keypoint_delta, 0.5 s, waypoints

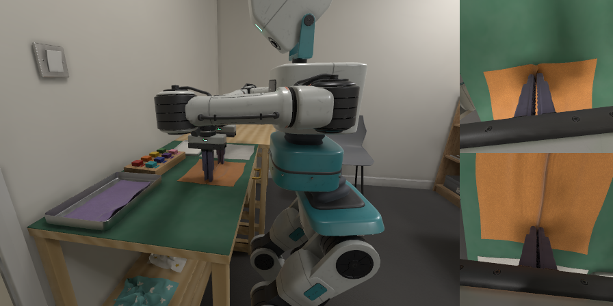R -42 344 950, 0 100 1, -98 -1 21, 2. L -81 344 765, 0 100 0, -98 0 21, 5. Base. Camera 357, 0 31 95, 100 1 0

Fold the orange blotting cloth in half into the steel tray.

R499503501507499498496500500 L499504500495500501504500499 B500500501
